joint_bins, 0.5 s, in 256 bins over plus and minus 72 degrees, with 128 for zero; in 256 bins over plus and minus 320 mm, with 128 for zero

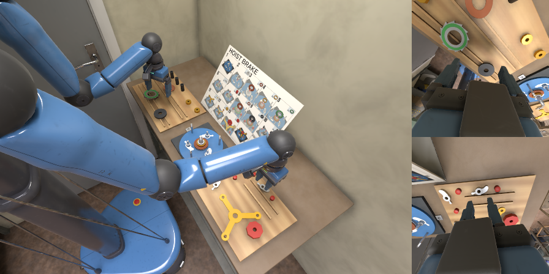R joints 14 20 79 0 -99 -20, 545 -334 81, 0 0 -100, 9 -100 0, 32. L joints 6 1 109 0 -114 27, 416 254 106, -7 0 -100, 56 -83 -4, 91. Torso joints 803. Base. Camera 210 -524 790, 30 52 -80, 86 -51 -1

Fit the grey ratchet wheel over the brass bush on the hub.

128 128 128 128 128 128 89 148 134 110 124 130 108 248 128 128 128 128
